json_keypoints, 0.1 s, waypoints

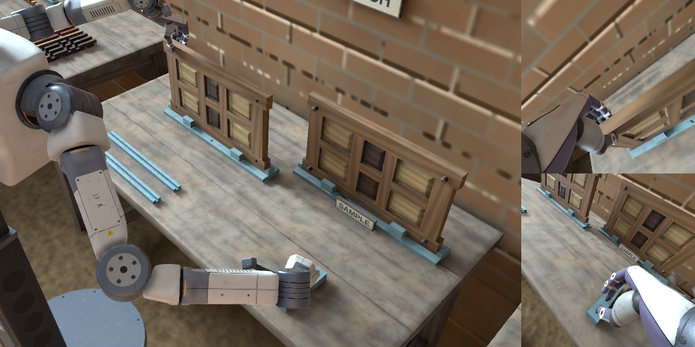R 223 -656 81, 8 23 -97, 98 13 11, 23, tips 15 28 124, 24 66 125, 6 66 125, -10 40 66, -21 39 60. L 702 53 284, -3 -1 -100, -97 24 3, 20, tips 15 -28 124, 21 -63 125, 3 -63 125, -12 -63 121, -28 -62 109. Base. Camera -447 -1008 1098, 63 40 -66, 55 -84 1
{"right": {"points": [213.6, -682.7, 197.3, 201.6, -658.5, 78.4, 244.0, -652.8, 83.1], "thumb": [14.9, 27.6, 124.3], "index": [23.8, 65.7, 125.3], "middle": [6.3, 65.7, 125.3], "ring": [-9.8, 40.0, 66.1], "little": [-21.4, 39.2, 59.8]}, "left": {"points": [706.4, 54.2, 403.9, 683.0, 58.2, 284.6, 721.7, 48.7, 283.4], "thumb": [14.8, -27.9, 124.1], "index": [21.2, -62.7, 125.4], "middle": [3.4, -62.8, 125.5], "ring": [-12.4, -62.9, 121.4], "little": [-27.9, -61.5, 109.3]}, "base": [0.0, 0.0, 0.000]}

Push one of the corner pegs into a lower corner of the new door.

{"right": {"points": [212.7, -684.8, 185.5, 199.7, -661.4, 66.5, 242.2, -655.4, 70.9], "thumb": [14.9, 27.8, 124.6], "index": [24.0, 65.5, 125.6], "middle": [6.3, 65.9, 125.4], "little": [-21.6, 39.5, 59.6]}, "left": {"points": [706.8, 53.2, 402.9, 690.4, 56.5, 283.4, 714.9, 50.6, 282.6], "thumb": [18.0, -61.7, 110.3], "index": [20.7, -48.8, 121.2], "middle": [4.1, -54.0, 122.4], "ring": [-12.5, -58.7, 119.9], "little": [-27.8, -57.8, 108.5]}, "base": [0.1, -0.1, 0.000]}
